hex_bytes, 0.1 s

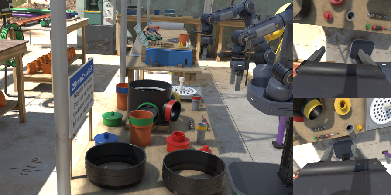R 371 388 2108, 0 100 0, 18 0 98, 60. L 441 427 1611, 0 100 0, 4 0 100, 110. Base. Camera 1420, 1 30 95, 100 -4 0

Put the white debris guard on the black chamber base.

8848FB87B80380687B751800800800800800800000800800800
